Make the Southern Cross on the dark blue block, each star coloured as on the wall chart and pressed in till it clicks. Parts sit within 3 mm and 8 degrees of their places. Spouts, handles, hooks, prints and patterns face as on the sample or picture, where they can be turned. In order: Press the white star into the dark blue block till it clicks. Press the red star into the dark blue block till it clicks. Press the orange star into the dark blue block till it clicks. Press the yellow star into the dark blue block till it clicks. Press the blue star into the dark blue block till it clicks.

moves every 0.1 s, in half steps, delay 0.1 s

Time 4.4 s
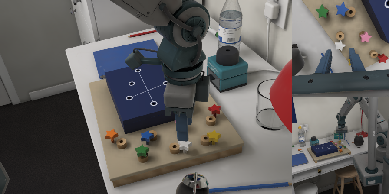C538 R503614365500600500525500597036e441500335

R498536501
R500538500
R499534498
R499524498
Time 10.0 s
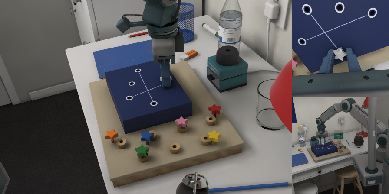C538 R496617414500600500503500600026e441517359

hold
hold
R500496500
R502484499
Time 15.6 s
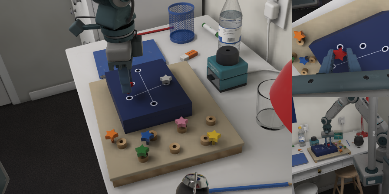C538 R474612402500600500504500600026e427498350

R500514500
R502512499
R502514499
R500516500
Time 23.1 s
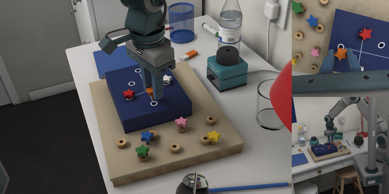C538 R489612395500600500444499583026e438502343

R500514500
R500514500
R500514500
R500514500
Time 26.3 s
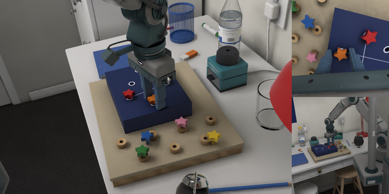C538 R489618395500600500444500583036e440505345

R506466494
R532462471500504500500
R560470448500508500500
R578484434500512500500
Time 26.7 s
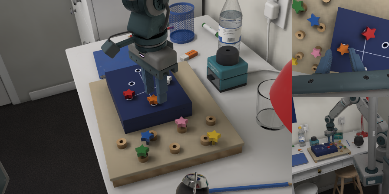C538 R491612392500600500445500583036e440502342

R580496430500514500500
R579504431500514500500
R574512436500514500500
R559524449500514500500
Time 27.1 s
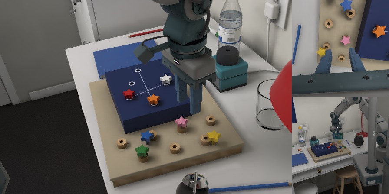C538 R509610377500600500453500588036e446505335

R541532466500514500500
R523530483500512500500
R508524493500510500500
R501512497499506498500
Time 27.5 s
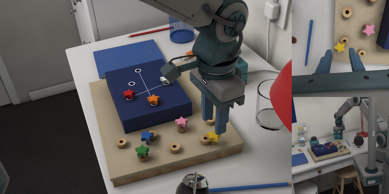C538 R518616369499600500462500593036e453510333

hold
hold
hold
R500516500
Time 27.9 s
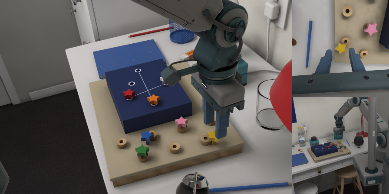C538 R518617369500600500465500594036e453511334

R500530500
R500532500
R500526500
R500518500
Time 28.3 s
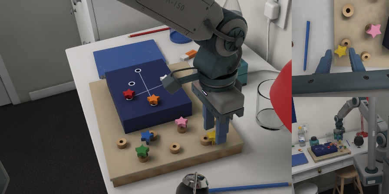C538 R518622369500600500465500594036e454513334

R500508500
hold
R500500500500500500464
R500500500
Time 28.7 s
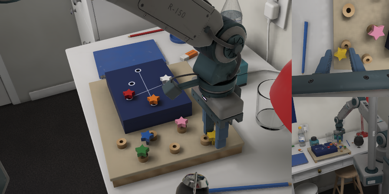C538 R518625369500600500465500594036e455514335

hold
hold
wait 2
R500482500
R500462500
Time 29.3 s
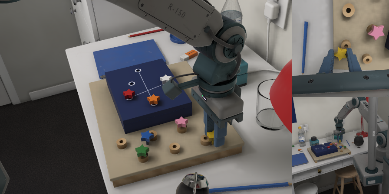C538 R518625369500600500465500594026e455514335

R496436505
R486420512500498500500
R466432537500494500500
R444458561500492500500
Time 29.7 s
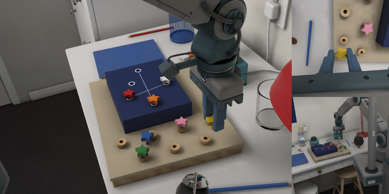C538 R517612370500600500464500593026e451508333

R433482574498492501500
R432494575500492500500
R431500573501490502500
R430500576501490502500
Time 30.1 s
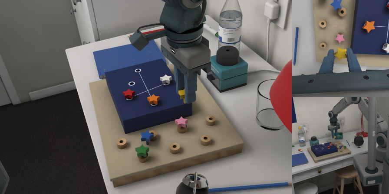C538 R504606385501600500459500591026e443503339

R430500576500490500500
R430500576500490500500
R434500571500492500500
R438502566500492500500
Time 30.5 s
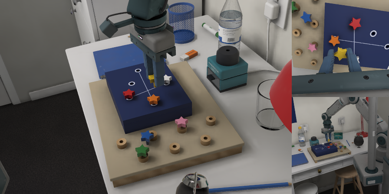C538 R488607402500600500452500588026e437502346

R449506556500490500500
R460508543501490502500
R475512525501492502500
R486514512502494499500
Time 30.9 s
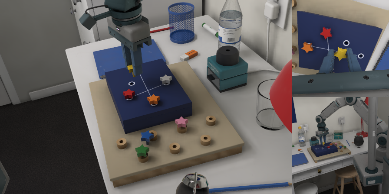C538 R477608414500600500446500584026e433504353

R494510506
hold
hold
R502498499
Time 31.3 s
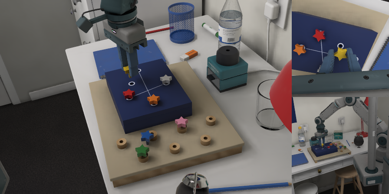C538 R475610416500600500444500583026e432505354

hold
hold
R500510500
R500520500
R500522500
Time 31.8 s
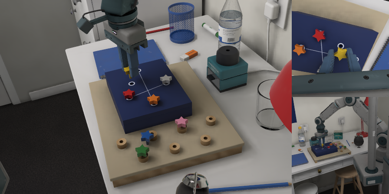C538 R475611416500600500444500583026e433505354

R500516500
R499514498
R499514498
R502514499
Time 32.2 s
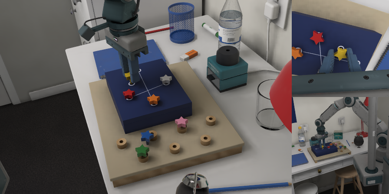C538 R475615416500600500444500583026e434506355

R500514500
R500514500498500501500
hold
hold
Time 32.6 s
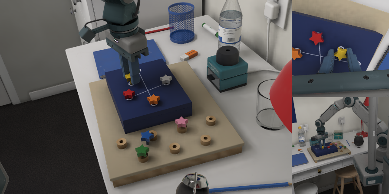C538 R475615416500600500444500583026e434507356

R500518500
R500522500
R500522500
R500526500
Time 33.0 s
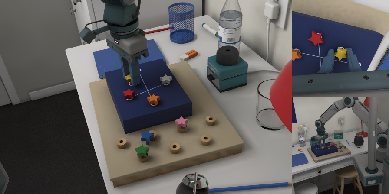C538 R475616416500600500444500583026e434508356

R500530500
R500534500
R500538500
R500540500
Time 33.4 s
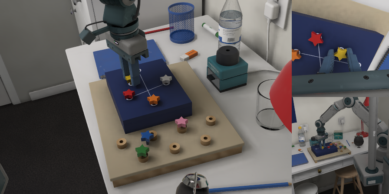C538 R475617416501600500444500583026e435508356

R500534500
R500534500
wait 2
R500518500
R500504500
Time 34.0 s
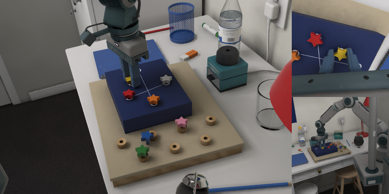C538 R475618416500600500444500583026e435509357

R500502500
R500502500500500500510
hold
hold
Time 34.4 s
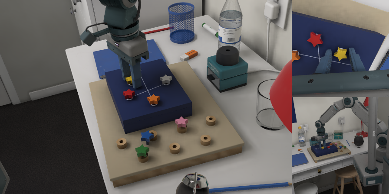C538 R475618416500600500444500583036e435508356

hold
R500496500
R500484500
R502470495
R507464467500494500500
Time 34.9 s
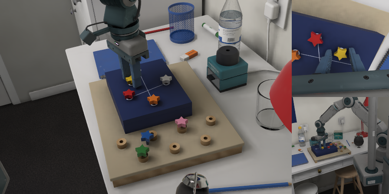C538 R475617416500600500444500583036e434508356

R511466434500490500500
R516480413500488500500
R518492405500484500500
R519500402500482500500
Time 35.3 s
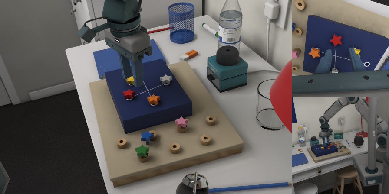C538 R478610404500600500439500579036e433500347

R517502403500482500500
R516508409498482501500
R514514419498482501500
R512524439500482500500
